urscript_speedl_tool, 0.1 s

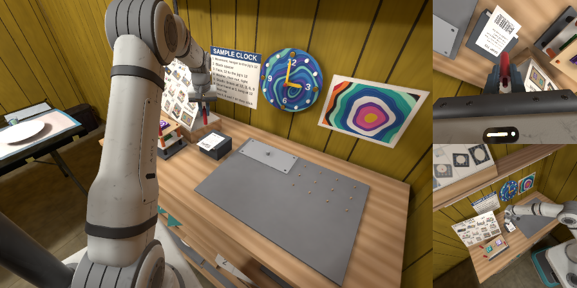R -67 439 762, 0 98 18, -100 0 -1, 16. Camera 660, -2 63 78, 100 4 0

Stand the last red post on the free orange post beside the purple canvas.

speedl(in_tool([-0.089, 0.221, -0.028, 0.00, 0.00, 0.00]), a=5)
rq_move(255)
